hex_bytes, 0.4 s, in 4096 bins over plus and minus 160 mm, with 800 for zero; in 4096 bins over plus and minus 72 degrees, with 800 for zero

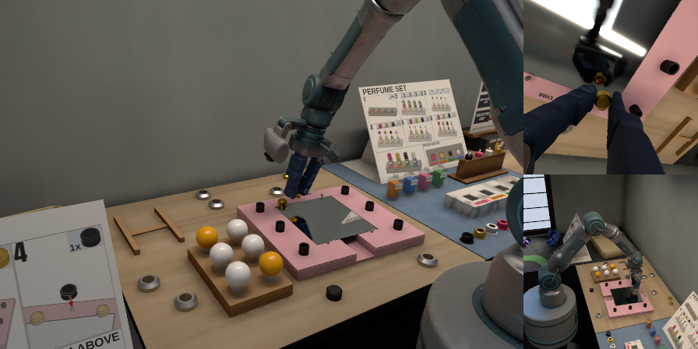R 89 439 930, -22 97 -3, -77 -19 -61, 21. Base. Camera 514, 1 39 92, 100 -4 0

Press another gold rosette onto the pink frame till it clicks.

C6E96B78C7F58157A6FFF800800800
